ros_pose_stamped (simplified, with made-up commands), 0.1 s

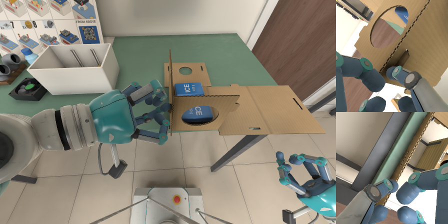R 253 -293 -18, 88 47 0, 10 -19 98, 4, tips 0 1 122, 16 0 93, 0 18 93, -17 0 94. L 305 5 123, 49 -81 -31, -4 34 -94, 6, tips 0 0 123, 19 0 91, 0 -19 91, -19 0 91. Base. Head 0 54. Camera 148 0 323, 58 0 -81, 0 -100 0
right_pose: {position: {x: 0.2530, y: -0.2934, z: -0.0183}, orientation: {x: 0.424, y: 0.565, z: 0.643, w: 0.298}}
right_gripper: {position: 0.0038}
right_thumb: {thumb_x: 0.0000, thumb_y: 0.0011, thumb_z: 0.1224}
right_index: {index_x: 0.0158, index_y: 0.0000, index_z: 0.0929}
right_middle: {middle_x: 0.0000, middle_y: 0.0183, middle_z: 0.0928}
right_ring: {ring_x: -0.0173, ring_y: 0.0000, ring_z: 0.0941}
left_pose: {position: {x: 0.3049, y: 0.0052, z: 0.1232}, orientation: {x: -0.161, y: 0.794, z: -0.551, w: 0.199}}
left_gripper: {position: 0.0063}
left_thumb: {thumb_x: 0.0000, thumb_y: 0.0003, thumb_z: 0.1229}
left_index: {index_x: 0.0192, index_y: 0.0000, index_z: 0.0911}
left_middle: {middle_x: 0.0000, middle_y: -0.0194, middle_z: 0.0906}
left_ring: {ring_x: -0.0193, ring_y: 0.0000, ring_z: 0.0906}
base: {forward: 0.0000, left: 0.0000, turn_left: 0.000}
head: {pan: 0.001, tilt: 0.949}

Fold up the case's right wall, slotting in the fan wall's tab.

right_pose: {position: {x: 0.2531, y: -0.2934, z: -0.0183}, orientation: {x: 0.424, y: 0.565, z: 0.643, w: 0.298}}
right_gripper: {position: 0.0071}
right_thumb: {thumb_x: 0.0000, thumb_y: -0.0004, thumb_z: 0.1229}
right_index: {index_x: 0.0198, index_y: 0.0000, index_z: 0.0909}
right_middle: {middle_x: 0.0000, middle_y: 0.0203, middle_z: 0.0909}
right_ring: {ring_x: -0.0193, ring_y: 0.0000, ring_z: 0.0911}
left_pose: {position: {x: 0.3049, y: 0.0052, z: 0.1231}, orientation: {x: -0.161, y: 0.794, z: -0.551, w: 0.198}}
left_thumb: {thumb_x: 0.0000, thumb_y: 0.0000, thumb_z: 0.1230}
left_index: {index_x: 0.0185, index_y: 0.0000, index_z: 0.0919}
left_middle: {middle_x: 0.0000, middle_y: -0.0196, middle_z: 0.0914}
left_ring: {ring_x: -0.0191, ring_y: 0.0000, ring_z: 0.0910}
base: {forward: 0.0001, left: 0.0000, turn_left: 0.000}
head: {pan: 0.003, tilt: 0.949}
